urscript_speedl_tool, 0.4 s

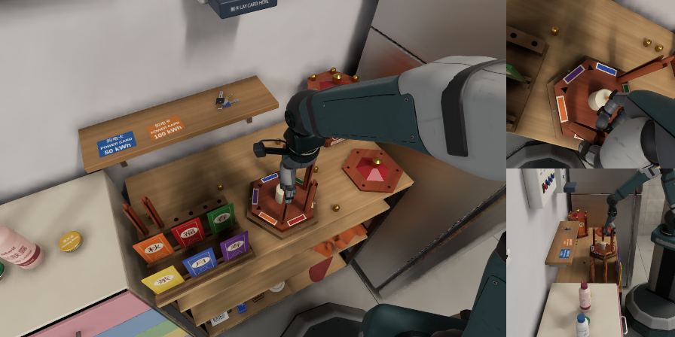R 76 561 325, 2 79 -61, -2 61 79, 4, tips 20 55 118, 24 78 95, 4 71 102. Base. Camera 730, -1 80 60, 100 1 0

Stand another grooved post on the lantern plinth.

speedl(in_tool([0.002, 0.012, 0.020, 0.00, 0.00, 0.00]), a=5)
rq_move(255)
set_thumb([0.000, 0.000, 0.000])
set_index([0.000, 0.000, 0.000])
set_middle([0.000, 0.000, 0.000])
set_base([0.000, 0.000, 0.000])
